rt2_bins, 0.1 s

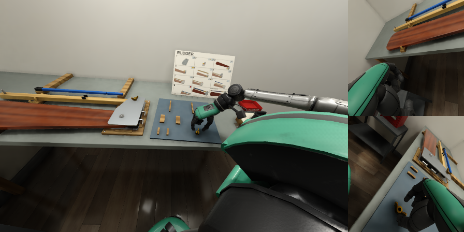R 302 -428 44, 2 2 -100, 65 76 2, 19, tips 15 23 124, 15 71 125, 7 44 74, -10 40 67, -21 39 60. L 505 266 151, 0 -1 -100, -100 1 0, 28, tips 16 -17 107, 16 -76 108, 6 -43 74, -10 -40 66, -22 -39 60. Base. Head -42 35. Camera 122 -59 440, 53 -55 -65, -67 -74 9

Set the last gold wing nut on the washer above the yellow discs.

0 128 128 123 128 128 128 204 128 128 128 128 128 128 128 128 128 128 128 128 128 128 128 128 128 128 128 128 128 181 128 128 128 128 128 128 128 128 128 128 128 128 128 128 128 128 128 128 128 128
